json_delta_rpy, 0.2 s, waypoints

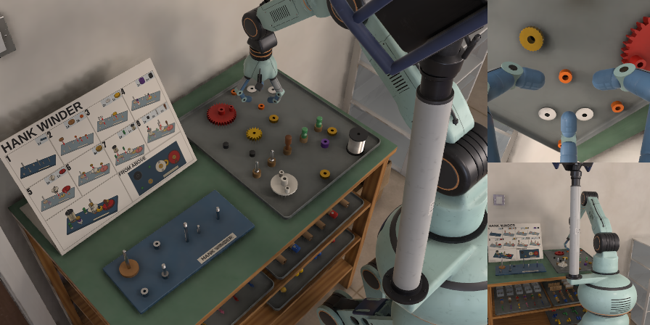R 549 2 57, -1 0 -100, 97 26 -1, 51, tips 0 -34 134, 29 17 135, -29 17 135. Base. Camera -310 821 1162, 49 -43 -76, -66 -75 0

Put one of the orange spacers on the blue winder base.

{"arm": {"position": {"x": 4.9, "y": -13.3, "z": -25.8}, "rotation": {"roll": -0.3, "pitch": -0.5, "yaw": 0.5}, "grip": 0.37, "thumb": {"thumb_x": 0.0, "thumb_y": -0.3, "thumb_z": 0.1}, "index": {"index_x": 0.6, "index_y": 0.5, "index_z": 0.2}, "middle": {"middle_x": -0.3, "middle_y": 0.3, "middle_z": 0.3}}}
